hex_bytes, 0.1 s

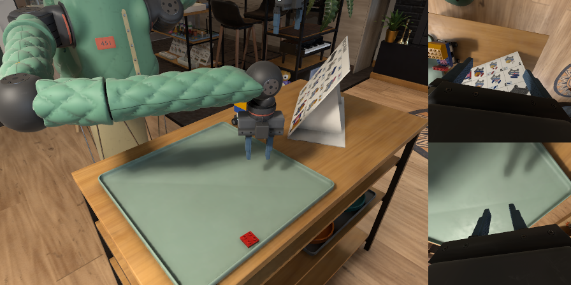R 104 455 625, 0 100 0, 100 0 -2, 40. L 283 258 1202, 0 100 0, 82 0 57, 110. Base. Camera 558, -2 55 83, 100 3 0

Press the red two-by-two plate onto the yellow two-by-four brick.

6DB7AD8328007F973DA1E800800800800800800000800800800
